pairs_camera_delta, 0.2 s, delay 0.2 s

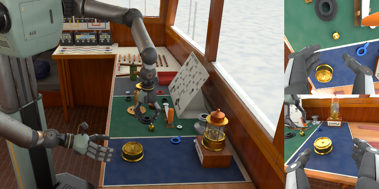R -144 217 1138, 94 18 30, 22 38 -90, 110, tips 0 -65 145, 23 63 146, 0 63 146, -23 63 146. L 26 107 1345, 0 89 46, 97 11 -20, 58, tips 0 38 145, 23 -37 147, 0 -37 147, -23 -37 146. Base. Camera 810, 0 -89 -45

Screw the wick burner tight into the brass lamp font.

R: position x=+25 y=+18 z=+60 rotation rx=-1.5 ry=+0.0 rz=-2.5 grip=-1 thumb thumb_x=+0 thumb_y=+0 thumb_z=+0 index index_x=+0 index_y=+0 index_z=+0 middle middle_x=+0 middle_y=+0 middle_z=+0 ring ring_x=+0 ring_y=+0 ring_z=+0 | L: position x=+19 y=+22 z=+37 rotation rx=-0.2 ry=-11.8 rz=-6.4 thumb thumb_x=+0 thumb_y=+0 thumb_z=+0 index index_x=+0 index_y=+0 index_z=+0 middle middle_x=+0 middle_y=+0 middle_z=+0 ring ring_x=+0 ring_y=-1 ring_z=+0 | base forward=+0 left=+0 turn_left=+0.0
